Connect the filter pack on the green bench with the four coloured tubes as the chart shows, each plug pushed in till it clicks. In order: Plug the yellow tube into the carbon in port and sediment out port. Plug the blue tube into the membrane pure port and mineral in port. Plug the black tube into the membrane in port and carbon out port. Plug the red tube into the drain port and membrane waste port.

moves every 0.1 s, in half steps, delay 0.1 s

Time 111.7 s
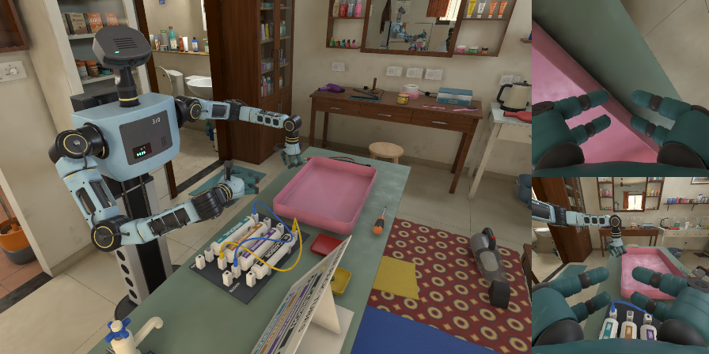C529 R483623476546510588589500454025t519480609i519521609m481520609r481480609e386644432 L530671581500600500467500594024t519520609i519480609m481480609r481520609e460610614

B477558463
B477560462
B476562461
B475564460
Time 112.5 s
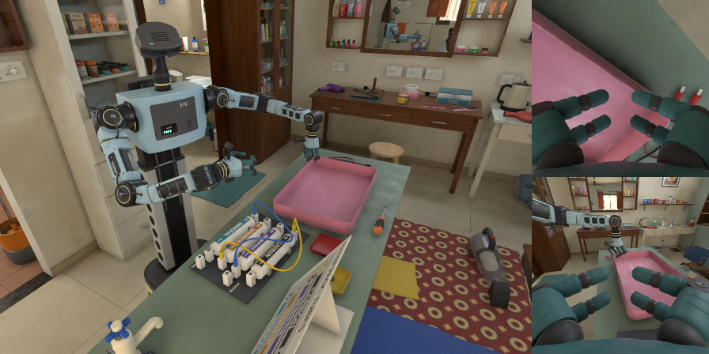C529 R485623507566510575575500434025t519480609i519521609m481520609r481480609e381644488 L556671598500600500490500600024t519520609i519480609m481480609r481520609e497610646

B474568458
B474568457
B474567457
B475566458
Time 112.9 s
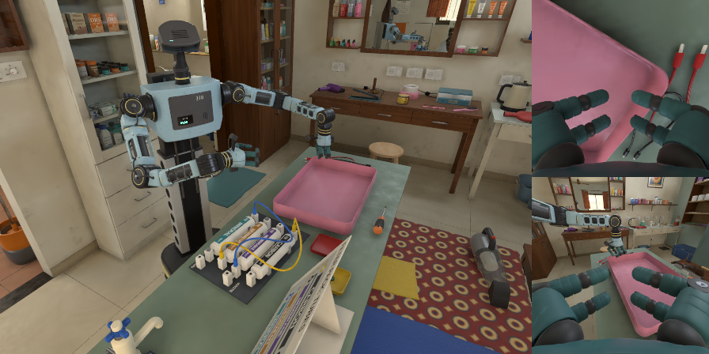C529 R490623524575510566566500425025t519480609i519521609m481520609r481480609e384644518 L572671604500600500503500600024t519520609i519480609m481480609r481520609e519610660

B475566459
B475565459
B475563460
B476561462
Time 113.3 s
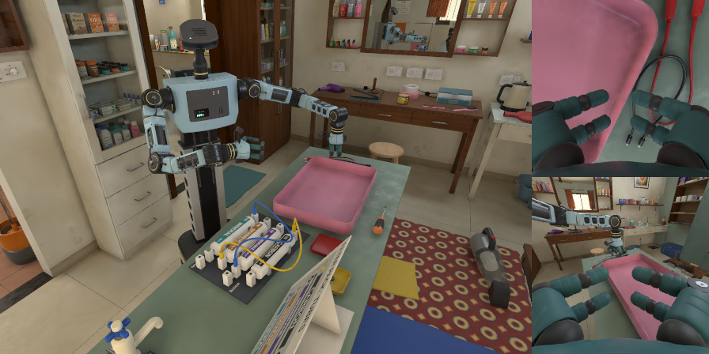C529 R497623539582511556556500417025t519480609i519521609m481520609r481480609e391644546 L588671608500600500516500599024t519520609i519480609m481480609r481520609e542610670

B477559463
B478557464
B478555465
B479552467
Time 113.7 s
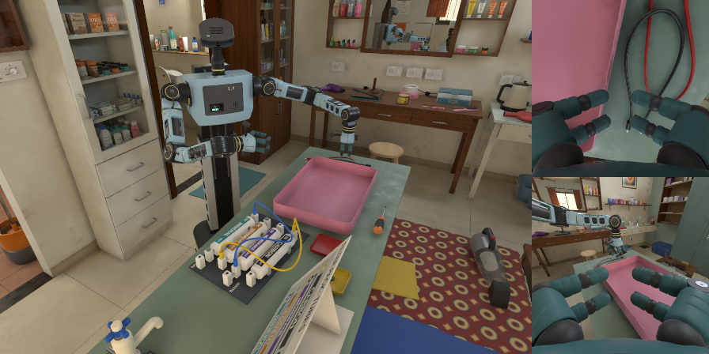C529 R504623551588510546547500412025t519480609i519521609m481520609r481480609e399644570 L602671610500600500526500596024t519520609i519480609m481480609r481520609e564610677

B481549469
B482546471
B483542473
B484538476
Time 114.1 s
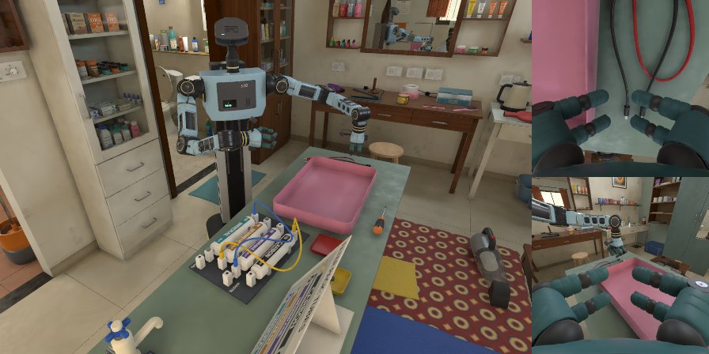C529 R511623561592511538539500408025t519480609i519521609m481520609r481480609e408644589 L614671611500600500535500594024t519520609i519480609m481480609r481520609e582610680

B486535478
B487532480
B488528482
B490523485
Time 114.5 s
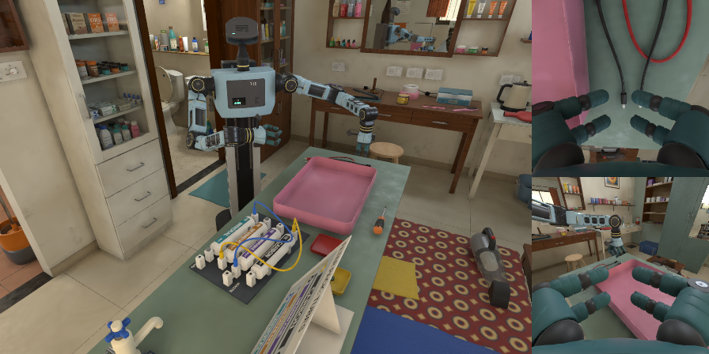C529 R516623567594511533533500406025t519480609i519521609m481520609r481480609e415644602 L622671611500600500541500591024t519520609i519480609m481480609r481520609e594610682

B492519488
B494515490
B496511493
B497507496
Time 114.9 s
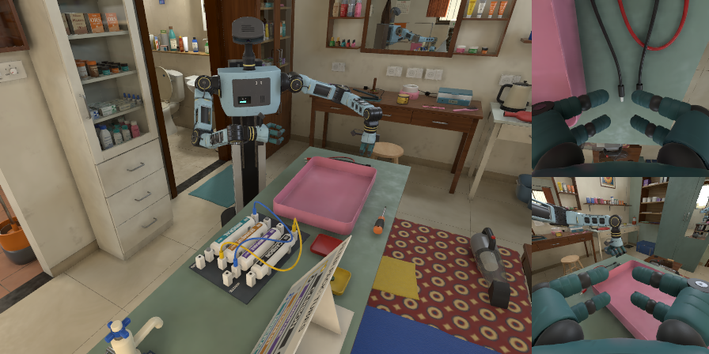C529 R518623570595510530530500405025t519480609i519521609m481520609r481480609e419644608 L626671610500600500543500590024t519520609i519480609m481480609r481520609e600610682

hold
hold
hold
hold
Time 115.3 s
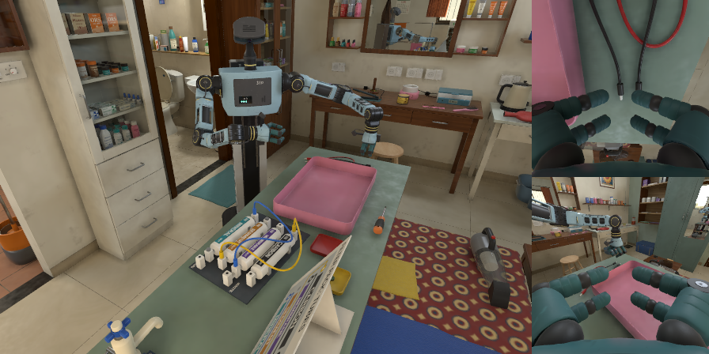C529 R519623570595510529530500405025t519480609i519521609m481520609r481480609e419644608 L626671610500600500544500590024t519520609i519480609m481480609r481520609e601610683

hold
L500498504
L512500509
L527502514
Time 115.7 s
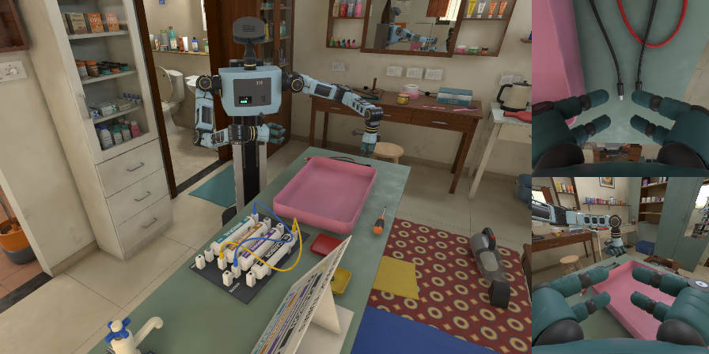C529 R519623570595510530530500405025t519480609i519521609m481520609r481480609e419644608 L627671611500600500544500590024t519520609i519480609m481480609r481520609e601610683

L542506520500498500500
L547510522
L544512521
L532512516501498498500
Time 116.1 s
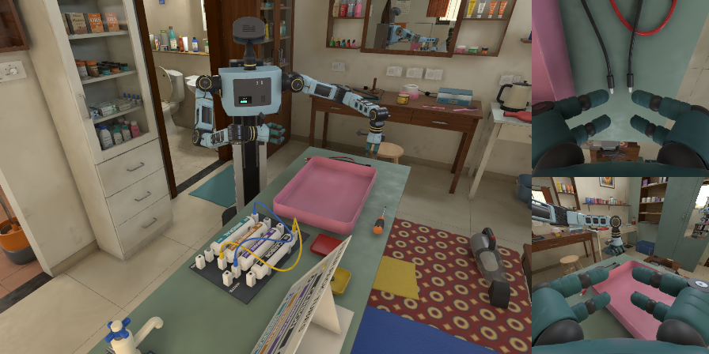C529 R519623570595510529530500405025t519480609i519521609m481520609r481480609e419644608 L635673614499600500543500590024t519520609i519480609m481480609r481520609e601611682

L517506511
hold
hold
hold
L488510508498496499500
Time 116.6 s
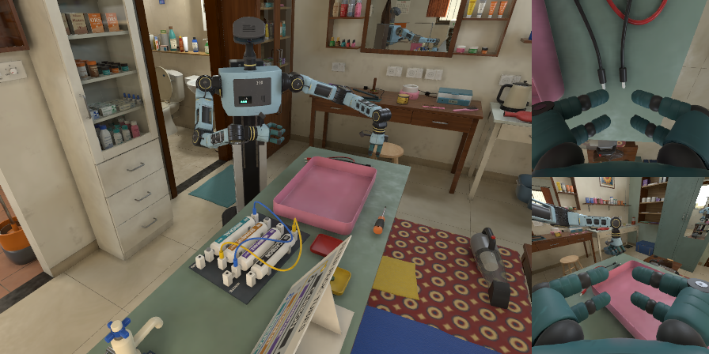C529 R519623570595510530530500405025t519480609i519521609m481520609r481480609e419644608 L638674615500600500542500591024t519520609i519480609m481480609r481520609e601611682

L475526514498492499500
L459548523500490500500
L451562529500488500500
L457566524500490500500
